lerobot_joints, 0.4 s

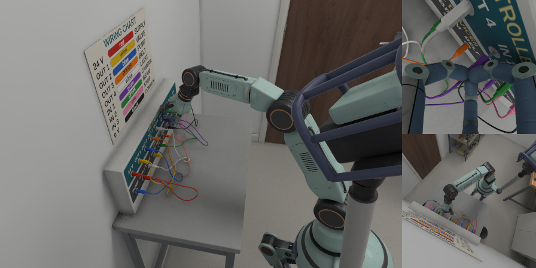R joints 10 19 63 13 60 37, 653 -65 160, 45 8 -89, 59 -77 23, 2, tips 0 -8 133, 8 4 128, -6 7 134. Torso joints 89. Base. Camera 131 664 829, 35 -68 -64, -89 -45 -2
{"j1.pos": 10.0, "j2.pos": 18.5, "j3.pos": 63.3, "j4.pos": 12.7, "j5.pos": 59.9, "j6.pos": 36.6, "grip.pos": 1, "thumb_x.pos": 0.0, "thumb_y.pos": -8.5, "thumb_z.pos": 133.0, "index_x.pos": 8.0, "index_y.pos": 4.1, "index_z.pos": 128.1, "middle_x.pos": -6.3, "middle_y.pos": 7.1, "middle_z.pos": 134.0, "t1.pos": 89.1, "forward.pos": 0.0, "left.pos": 0.0, "turn_left.pos": 0.0}

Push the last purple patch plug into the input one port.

{"j1.pos": 10.3, "j2.pos": 16.5, "j3.pos": 67.7, "j4.pos": 15.1, "j5.pos": 54.1, "j6.pos": 34.1, "grip.pos": 0, "thumb_x.pos": 0.0, "thumb_y.pos": -2.2, "thumb_z.pos": 128.7, "index_x.pos": 5.6, "index_y.pos": 3.7, "index_z.pos": 128.0, "middle_x.pos": 1.8, "middle_y.pos": -1.2, "middle_z.pos": 126.6, "t1.pos": 89.1, "forward.pos": 0.0, "left.pos": 0.0, "turn_left.pos": 0.0}
